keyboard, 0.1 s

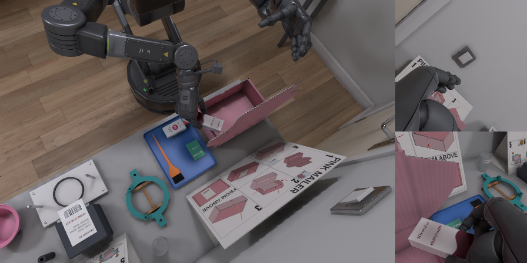R 83 721 276, 46 88 -13, -32 3 -95, 23, tips 16 20 124, 15 70 125, 6 45 63, -10 43 56, -22 42 50. L 255 449 400, -64 -5 -77, -77 0 64, 96, tips 15 12 123, 21 -106 124, 4 -106 125, -13 -107 122, -28 -104 102. Base. Camera 851, 9 95 31, 100 -9 0

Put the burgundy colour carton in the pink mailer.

R> d12 r1 w7 q4 x15
